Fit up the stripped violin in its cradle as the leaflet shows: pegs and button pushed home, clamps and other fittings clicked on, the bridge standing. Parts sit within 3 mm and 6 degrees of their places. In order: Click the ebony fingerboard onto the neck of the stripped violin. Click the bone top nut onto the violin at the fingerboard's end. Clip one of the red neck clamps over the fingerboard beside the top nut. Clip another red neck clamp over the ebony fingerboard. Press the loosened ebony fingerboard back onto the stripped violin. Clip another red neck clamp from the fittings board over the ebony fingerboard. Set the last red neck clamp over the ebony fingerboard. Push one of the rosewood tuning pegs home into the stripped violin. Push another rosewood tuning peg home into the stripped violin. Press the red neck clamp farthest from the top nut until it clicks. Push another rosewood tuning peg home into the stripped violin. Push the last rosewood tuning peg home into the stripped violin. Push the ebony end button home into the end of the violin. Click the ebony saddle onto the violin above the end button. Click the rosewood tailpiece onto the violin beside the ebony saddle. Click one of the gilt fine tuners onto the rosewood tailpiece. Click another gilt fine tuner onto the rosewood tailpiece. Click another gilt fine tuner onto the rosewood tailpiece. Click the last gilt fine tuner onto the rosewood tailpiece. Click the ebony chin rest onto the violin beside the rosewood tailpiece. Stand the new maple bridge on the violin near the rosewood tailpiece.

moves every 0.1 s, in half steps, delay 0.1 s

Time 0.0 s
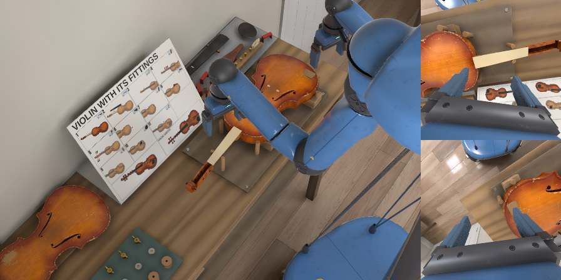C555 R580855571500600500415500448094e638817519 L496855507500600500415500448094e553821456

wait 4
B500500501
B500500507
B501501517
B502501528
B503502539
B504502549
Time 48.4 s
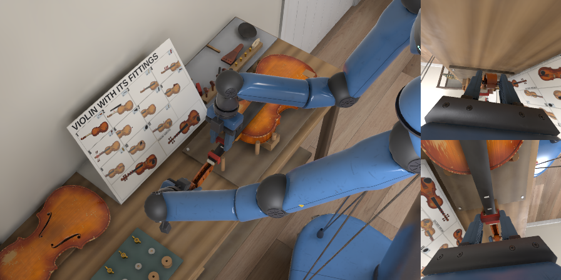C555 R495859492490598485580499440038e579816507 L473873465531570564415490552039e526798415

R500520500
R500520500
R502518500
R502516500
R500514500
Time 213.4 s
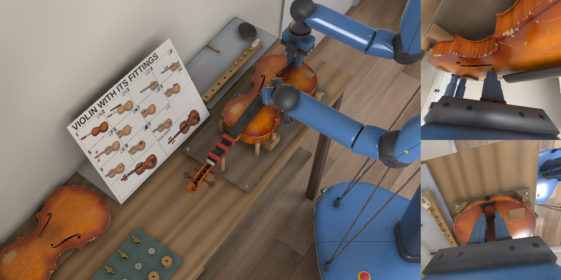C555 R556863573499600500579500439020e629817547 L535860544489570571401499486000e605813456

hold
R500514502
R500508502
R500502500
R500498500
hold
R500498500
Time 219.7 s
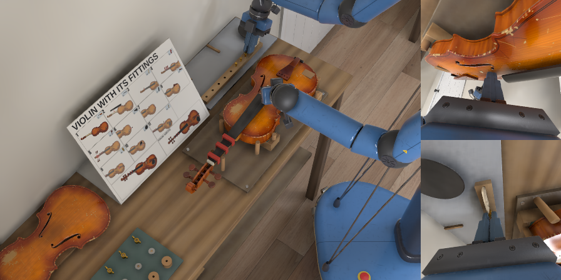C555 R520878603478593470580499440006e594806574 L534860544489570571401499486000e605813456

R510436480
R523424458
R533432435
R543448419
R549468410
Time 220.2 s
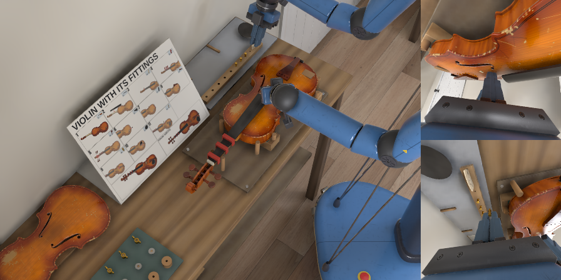C555 R526861593477593471580500439006e602811566 L534860544489570571401499486000e605813456

R549482406
R550484404
R549480406
R551478406
R548482412
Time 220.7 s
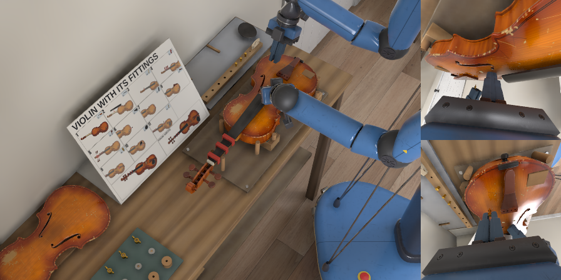C555 R540854567477593471580500439006e621817551 L534860544489570571401499486000e605813456

R533496435
R517510465
R505512487
R498506498
hold
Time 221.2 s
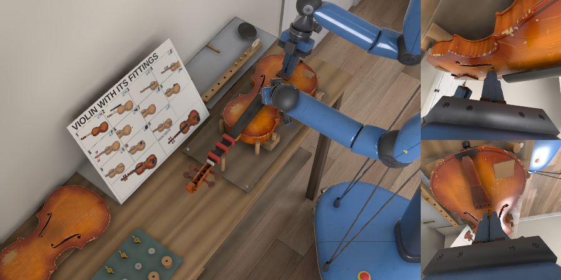C555 R547853555478593470580500440006e632817546 L534860544489570571401499486000e605813456

hold
hold
hold
hold
hold
R498512502502500502500
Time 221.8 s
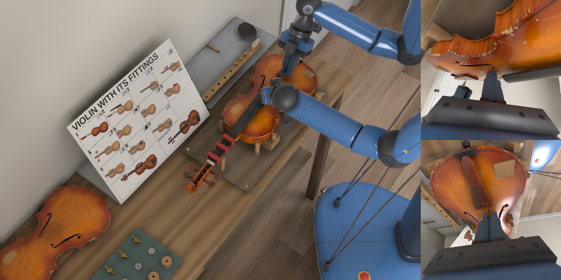C555 R547853555478593470580500440006e632817546 L534860544489570571401499486000e605813456

R496520501
R498520500502500502500
R498514500
hold
R498504502
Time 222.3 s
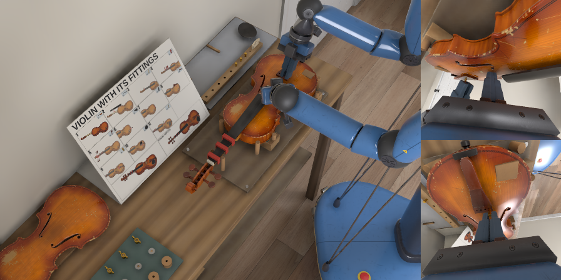C555 R546857555476593471580502440006e634817545 L534860544489570571401499486000e605813456

hold
hold
R498506500
R498510500
R498512500
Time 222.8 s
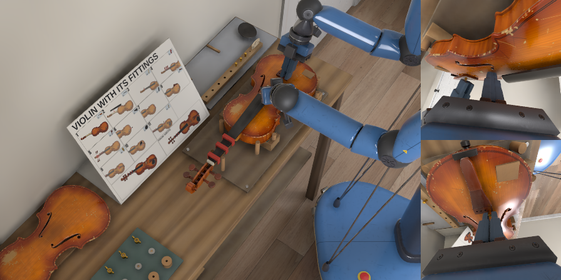C555 R546858555476593471580502440006e634817545 L534860544489570571401499486000e605813456

R498514500
R498514500500500498500
hold
hold
R498506500
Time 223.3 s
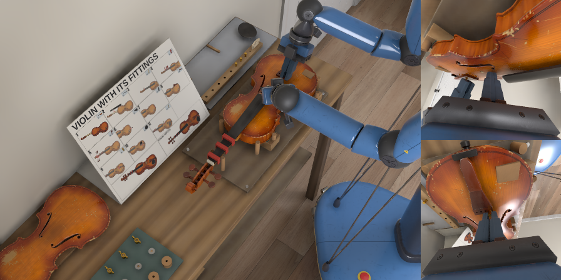C555 R546858555476593472580502440006e634817545 L535860544489570571401499486000e605813456

R498500500
R498498500
hold
hold
R498500500
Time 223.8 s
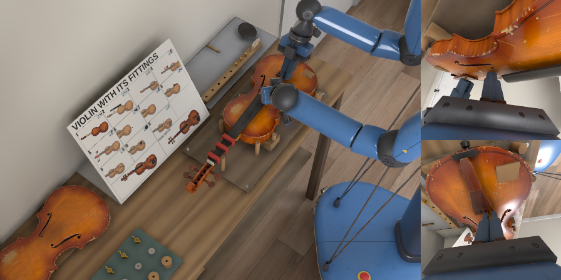C555 R546858555476593471580502440006e634817545 L534860544489570571401499486000e605813456

R498502500500500500510
R498502500500500500507
hold
hold
hold
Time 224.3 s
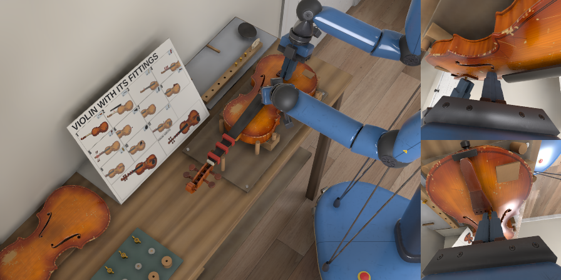C555 R546858555476593471580502440012e634817545 L534860544489570571401499486000e605813456

hold
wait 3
R495486505500504498500
R491472513498510498505
R478474530499528496500
R466482550502546492500
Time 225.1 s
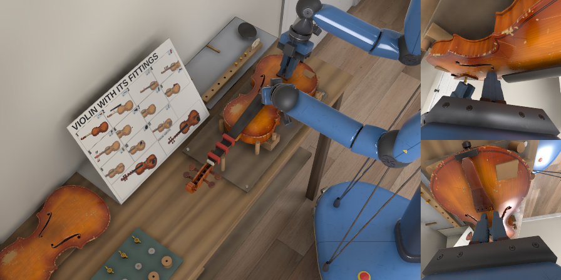C555 R546855556476593472578501437013e633817546 L534860544489570571401499486000e605813456

R458490559502554490500
R458500559500556490500
R460508559500556490500
R460510559500556490500
R460510559502556490500
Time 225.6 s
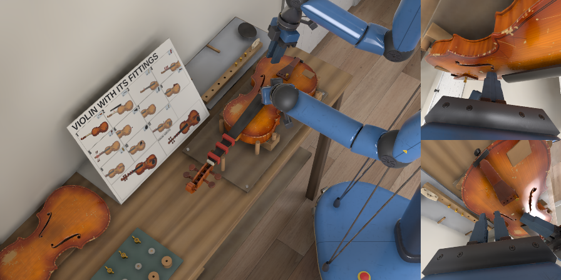C555 R536853571473595485539496408018e622817550 L534860544489570571401499486000e605813456

R460510559502556490500
R460510559502556490500
R460510559502556490500
R458514557502556490500
R458524557500556490500
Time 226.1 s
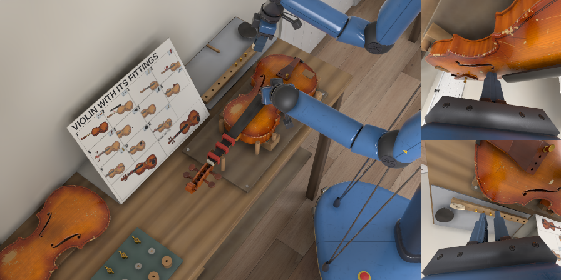C555 R525856587479598499485496401018e609815556 L534860544489570571401499486000e605813456

R460540557500556492500
R465552554502552492500
R477550536501534494500
R486538518500518498500
R495522507
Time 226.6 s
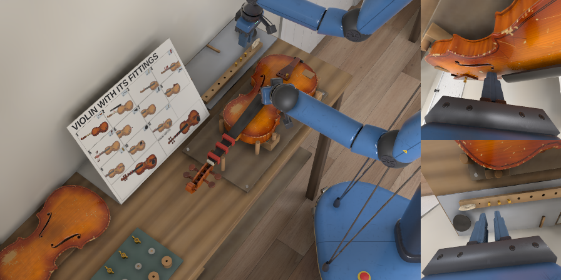C555 R516866601488599507442499418018e595809563 L534860544489570571401499486000e605813456

hold
hold
hold
hold
hold
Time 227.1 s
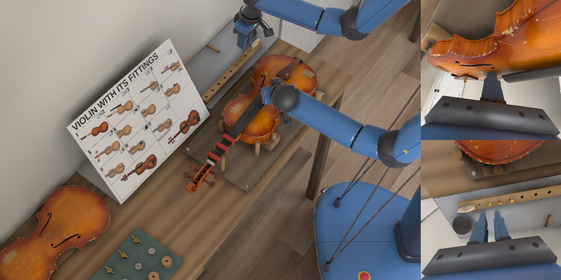C555 R515869602488599508440499420018e594809563 L534860544489570571401499486000e605813456

hold
R498514500
R498528500
R498538500
R498542502
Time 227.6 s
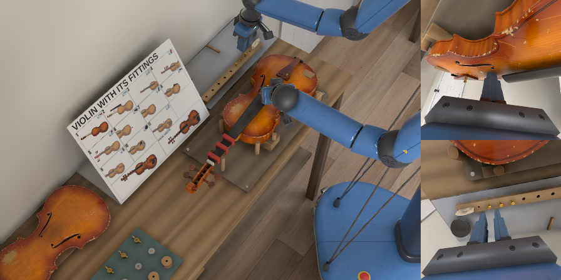C555 R515873602489599508440499420018e594809563 L534860544489570571401499486000e605813456

R500536502
R500524500
R500512500
R498504500
hold
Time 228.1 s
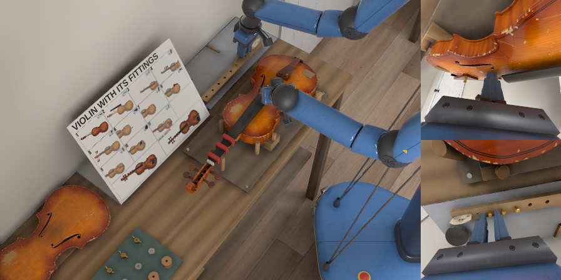C555 R515879602488599508440499420018e593809564 L534860544489570571401499486000e605813456

R498502502502500498482
hold
R498502500500500500500
hold
hold
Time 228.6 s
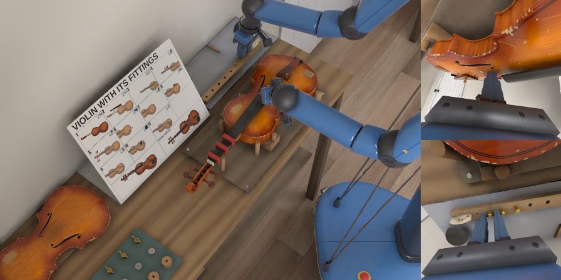C555 R515879602489599509440500420010e593809563 L534860544489570571401499486000e605813456

hold
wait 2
R498484502
R500462498
R509440485
R520426469
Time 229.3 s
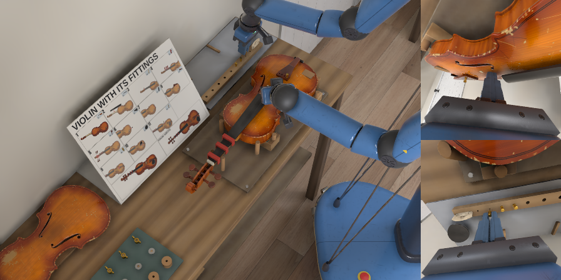C555 R515875601489599509440500420006e594809563 L534860544489570571401499486000e605813456

R534432450
R544446433
R552466423
R557480418
R557484418
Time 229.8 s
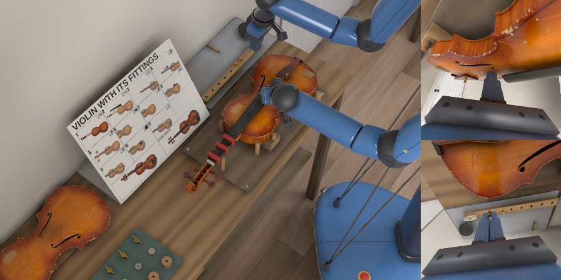C555 R526859587488599509440500420006e606814555 L534860544489570571401499486000e605813456

R555480419
R555478419
R552480423
R537496446
R520512471
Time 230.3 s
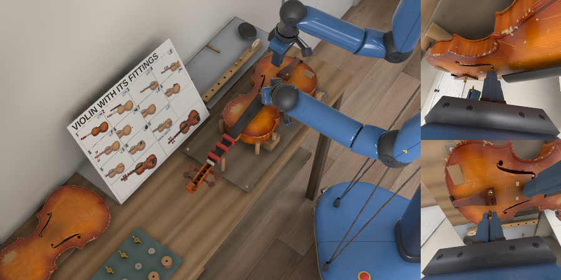C555 R541853565488599509440500420006e624817548 L534860544489570571401499486000e605813456

R506514489
R498506498498498500500
hold
hold
hold
